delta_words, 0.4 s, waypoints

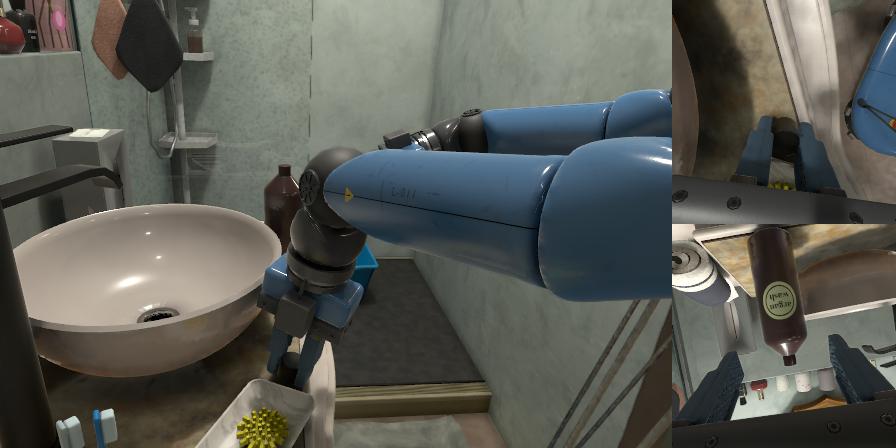R 27 203 701, -92 34 -17, 18 0 -98, 83. L -35 341 421, -20 98 8, 91 22 -36, 24. Camera 397, 2 37 93, 100 -5 0

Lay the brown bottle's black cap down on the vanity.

R right 0 tipaway 0 L right 0 tipaway 0 open 13
